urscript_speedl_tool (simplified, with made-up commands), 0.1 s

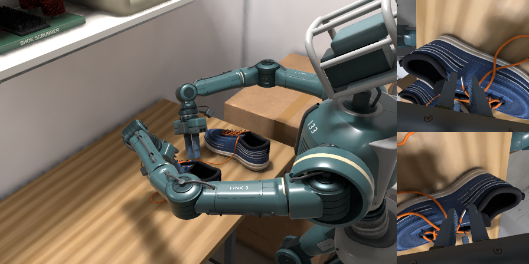R -39 807 1016, 10 84 -53, 74 -41 -53, 20. L -92 808 937, 52 84 15, -80 41 43, 20. Base. Camera 919, -2 57 82, 100 3 0

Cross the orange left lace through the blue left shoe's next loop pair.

right: speedl(in_tool([-0.002, 0.001, 0.027, 0.00, 0.00, 0.00]), a=5)
right: rq_move(209)
left: speedl(in_tool([-0.001, -0.003, 0.029, 0.00, 0.00, 0.00]), a=5)
left: rq_move(208)
set_base([0.000, 0.000, 0.00])
